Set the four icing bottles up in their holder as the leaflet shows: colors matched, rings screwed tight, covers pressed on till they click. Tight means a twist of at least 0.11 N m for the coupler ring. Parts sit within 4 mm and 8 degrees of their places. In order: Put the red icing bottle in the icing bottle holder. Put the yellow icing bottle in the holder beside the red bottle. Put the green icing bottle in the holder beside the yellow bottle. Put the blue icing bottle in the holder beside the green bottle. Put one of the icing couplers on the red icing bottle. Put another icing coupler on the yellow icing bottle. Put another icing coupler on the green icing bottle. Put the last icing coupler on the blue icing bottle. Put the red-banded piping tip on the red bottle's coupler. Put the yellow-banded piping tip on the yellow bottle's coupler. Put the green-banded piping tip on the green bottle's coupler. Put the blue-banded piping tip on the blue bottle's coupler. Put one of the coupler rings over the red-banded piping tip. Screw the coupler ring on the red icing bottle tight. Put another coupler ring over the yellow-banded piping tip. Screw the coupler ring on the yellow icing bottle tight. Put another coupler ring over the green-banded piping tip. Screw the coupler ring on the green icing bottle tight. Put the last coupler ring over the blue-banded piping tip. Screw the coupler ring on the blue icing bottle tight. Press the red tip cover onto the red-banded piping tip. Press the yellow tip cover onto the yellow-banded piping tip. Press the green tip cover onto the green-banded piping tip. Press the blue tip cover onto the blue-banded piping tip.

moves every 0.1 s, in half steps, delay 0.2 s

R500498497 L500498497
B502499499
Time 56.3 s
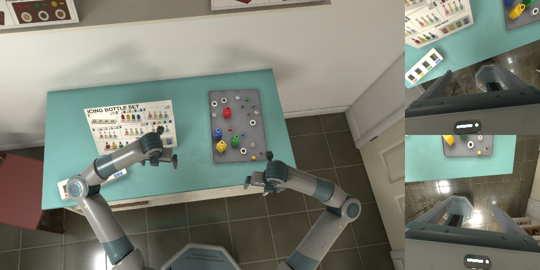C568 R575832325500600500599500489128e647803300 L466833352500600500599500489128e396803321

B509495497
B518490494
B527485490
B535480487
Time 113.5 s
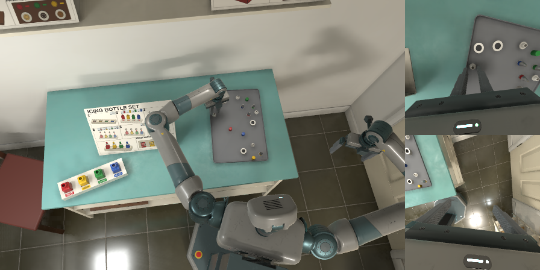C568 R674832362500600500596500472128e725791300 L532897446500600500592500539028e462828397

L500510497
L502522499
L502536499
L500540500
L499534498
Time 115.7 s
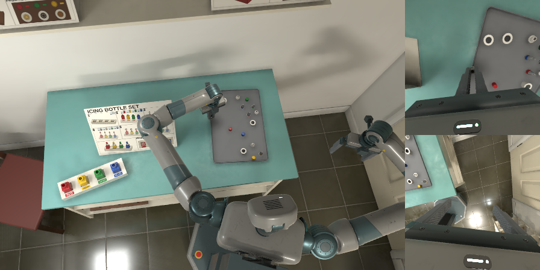C568 R674832362500600500596500472128e725791300 L525893436500600501591500542013e454828392

L412486391497484500500e407484417
L410486392497484500500e409482411
L409486393497486500500e410478402
L405486396498486501500
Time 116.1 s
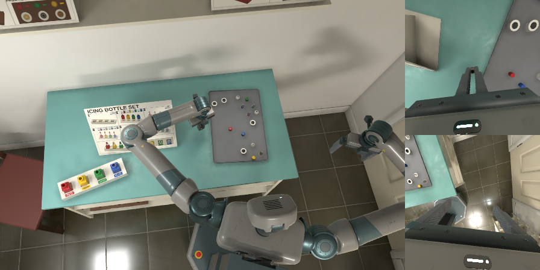C568 R674832362500600500596500472128e725791300 L511890418500600501587499549013e437826380

L403486400498486501500
L400486402498484501500
L397486405497484500500
L395486409497484500500
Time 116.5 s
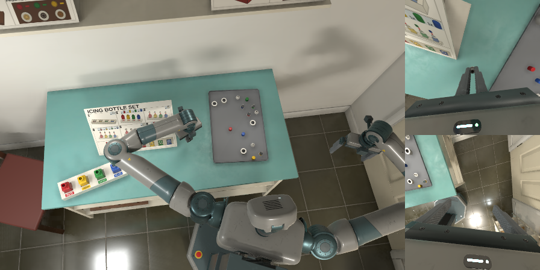C568 R674832362500600500596500472128e725791300 L495888400500600501583500556013e422822362

L393486410498486501500
L391484414498486501500
L389484418498486501500
L387484422500484500500e474480340
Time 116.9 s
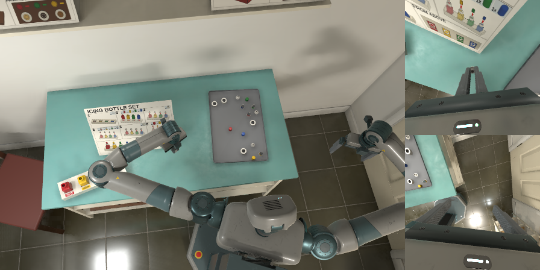C568 R674832362500600500596500472128e725791300 L474886383500600500577500564013e407817330

L384484424500484500500e485486342
L384484427500484500500
L380486429498486501500
L378486433498486501500
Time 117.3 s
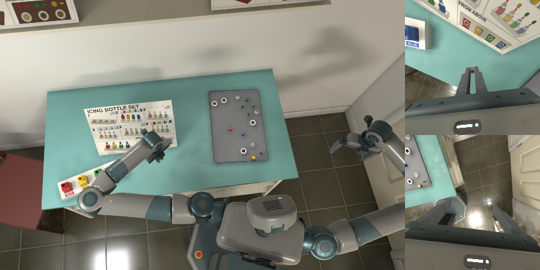C568 R674832362500600500596500472128e725791300 L457884372501600500571499570013e404814309

L376486437500486503500
L374484444500484503500e520490389
L372484445500484503500e521498405
L370484449498484501500
